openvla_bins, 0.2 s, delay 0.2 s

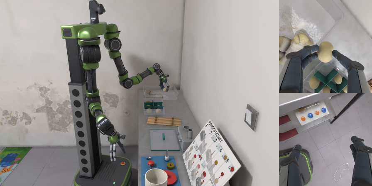R -132 403 1391, 26 97 0, -37 10 -92, 126, tips 0 -75 146, 12 74 147, -12 74 147. L 261 -39 2166, 25 86 44, 61 22 -76, 34, tips 0 26 146, 12 -26 147, -12 -26 147. Base. Camera 1672, -1 -93 -36

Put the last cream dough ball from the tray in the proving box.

128 128 128 128 128 128 255 128 128 128 128 128 128 128 128 128 108 141 106 122 114 143 63 128 128 128 128 128 128 128 128 128 128 128 128
